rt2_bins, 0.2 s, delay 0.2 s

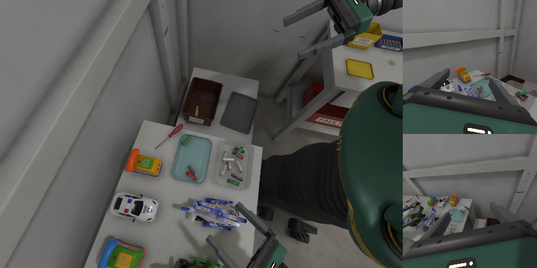R 453 -173 402, 76 42 -50, 49 -87 2, 110. L 453 318 214, 90 -41 -15, -44 -84 -33, 110. Base. Camera 549 323 734, 10 -38 -92, -93 -36 5

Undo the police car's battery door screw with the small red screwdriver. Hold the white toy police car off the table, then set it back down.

0 128 129 128 128 128 128 0 128 129 128 128 128 128 0 128 128 128
